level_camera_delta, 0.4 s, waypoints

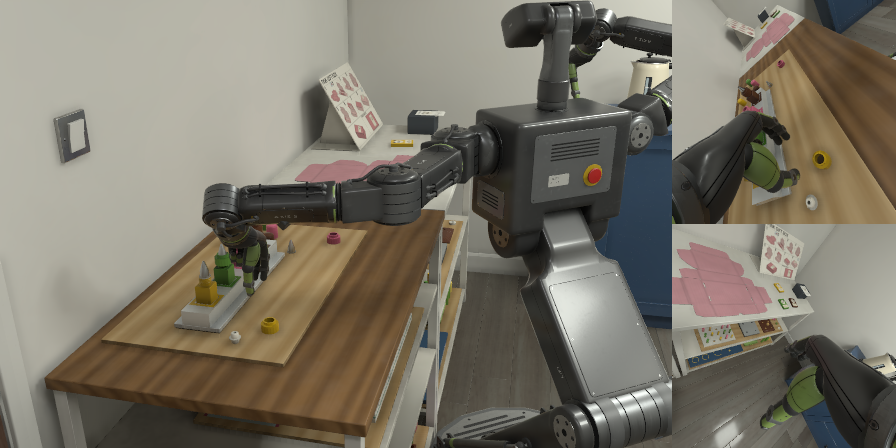R 613 393 1925, 0 100 0, -34 0 94, 96, tips 15 -12 123, 21 106 124, 4 106 125, -13 107 122, -28 104 102. L -175 596 1229, -1 100 2, -17 2 -99, 47, tips 15 -16 124, 24 -77 125, 6 -78 125, -10 -42 63, -22 -40 57. Base. Camera 707, -1 36 93, 100 3 0

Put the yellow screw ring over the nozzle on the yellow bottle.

R500501501500500500500 L524536490498512499499t500499500i500500500m500500500r500501502l501500502 B500500500
